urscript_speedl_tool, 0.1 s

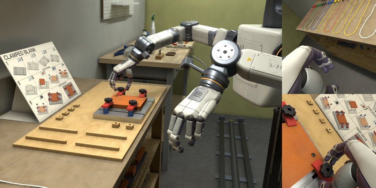R -81 409 1460, -3 100 -1, -97 -3 -25, 41, tips 15 19 124, 24 75 125, 6 74 125, -10 41 61, -22 40 55. L 111 328 703, -4 100 -1, 73 4 68, 32, tips 15 -23 124, 23 -70 126, 6 -70 125, -10 -40 66, -22 -39 59. Base. Camera 494, 1 29 96, 100 -3 0

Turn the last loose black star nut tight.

speedl(in_tool([0.010, -0.004, -0.004, 0.01, 0.04, -1.32]), a=5) # right
rq_move(149) # right
set_thumb([-0.004, 0.012, -0.002]) # right
set_index([0.000, 0.000, 0.000]) # right
set_middle([0.000, 0.000, 0.000]) # right
set_ring([0.000, 0.000, 0.000]) # right
set_little([0.000, 0.000, 0.000]) # right
speedl(in_tool([0.000, 0.000, 0.000, 0.00, 0.00, 0.00]), a=5) # left
rq_move(171) # left
set_thumb([0.000, 0.000, 0.000]) # left
set_index([0.000, 0.000, 0.000]) # left
set_middle([0.000, 0.000, 0.000]) # left
set_ring([0.000, 0.000, 0.000]) # left
set_little([0.000, 0.000, 0.000]) # left
set_base([0.000, 0.000, 0.00])
